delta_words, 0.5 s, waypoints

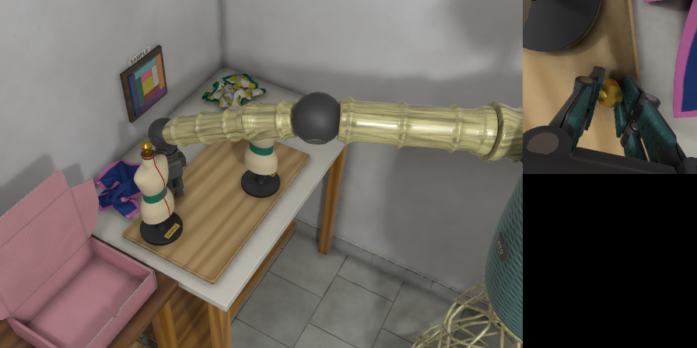R -251 1238 1130, 0 100 0, -52 0 86, 24. Base. Camera 1276, 1 72 70, 100 -1 0

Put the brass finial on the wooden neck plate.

R right 61 up 174 away 43 ccw 11 close 11 B500500500
